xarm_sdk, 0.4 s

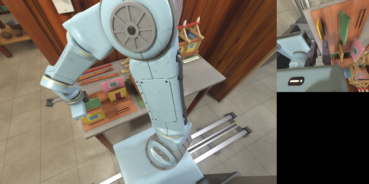R 332 266 134, -1 -1 -100, 100 -1 -1, 16. Base. Camera 6 154 611, 53 -24 -81, -42 -91 0
arm.set_servo_cartesian([331.5, 266.1, 133.6, -179.6, 0.4, 89.6])
arm.set_gripper_position(189)
base.move(0.0, 0.0, 0.0)

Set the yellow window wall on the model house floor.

arm.set_servo_cartesian([330.4, 267.2, 111.2, -179.6, 0.3, 89.2])
base.move(0.0, 0.2, 0.0)
